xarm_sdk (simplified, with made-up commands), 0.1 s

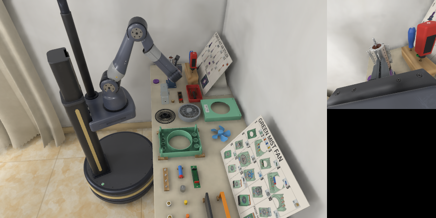R 484 45 946, 35 89 -29, 93 -37 -1, 2. Base. Camera -102 -1125 1764, 29 67 -68, 90 -43 -3
arm.set_servo_cartesian([484.3, 44.6, 946.3, -178.4, -73.4, 66.7])
arm.set_gripper_position(15)
base.move(0.0, 0.0, 0.0)

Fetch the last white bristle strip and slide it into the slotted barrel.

arm.set_servo_cartesian([484.2, 44.6, 944.5, -178.6, -73.3, 66.8])
arm.set_gripper_position(0)
base.move(0.1, 0.1, 0.0)
